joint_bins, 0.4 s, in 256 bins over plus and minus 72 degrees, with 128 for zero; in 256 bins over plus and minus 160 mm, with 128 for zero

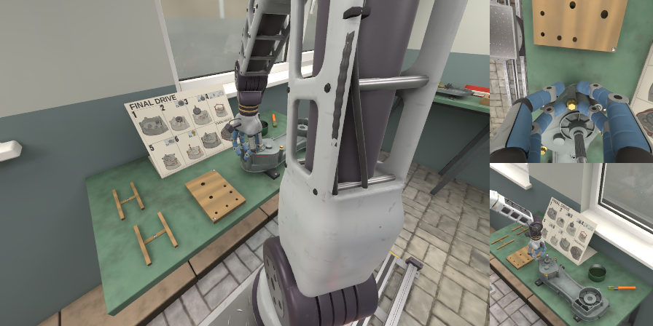R joints 27 10 122 3 48 -37, 683 -180 127, 1 4 -100, 99 13 2, 18, tips 18 -17 147, 18 17 147, -18 17 147, -18 -17 147. Torso joints 328. Base. Head -39 40. Camera 303 136 490, 59 -48 -64, -63 -77 0

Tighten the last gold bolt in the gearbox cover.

126 129 127 118 132 51 27 128 131 128 128 125 128 128 125 128 128 131 128 128 128 128 128 128 128
